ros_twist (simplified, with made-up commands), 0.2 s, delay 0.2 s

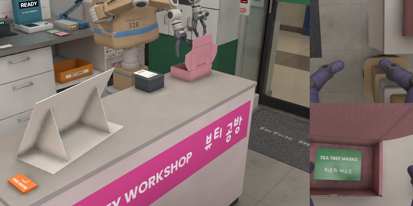R 498 -39 141, 50 -10 -86, -1 -99 11, 126, tips 0 -79 143, 0 79 144. L 387 260 177, 26 0 -96, 1 -100 0, 52, tips 0 35 146, 0 -34 147. Base. Camera 1735 -1714 775, -60 68 -41, 75 66 0

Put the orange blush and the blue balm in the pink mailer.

right_twist: {linear: {x: -0.018, y: -0.109, z: 0.060}, angular: {x: -0.26, y: -0.05, z: 0.02}}
right_gripper: {position: 0.126}
right_thumb: {thumb_x: 0.000, thumb_y: 0.000, thumb_z: 0.000}
right_index: {index_x: 0.000, index_y: 0.000, index_z: 0.000}
left_twist: {linear: {x: 0.000, y: 0.000, z: 0.000}, angular: {x: 0.00, y: 0.00, z: 0.00}}
left_gripper: {position: 0.053}
left_thumb: {thumb_x: 0.000, thumb_y: 0.000, thumb_z: 0.000}
left_index: {index_x: 0.000, index_y: 0.000, index_z: 0.000}
cmd_vel: {linear: {x: 0.000, y: 0.000}, angular: {z: 0.00}}
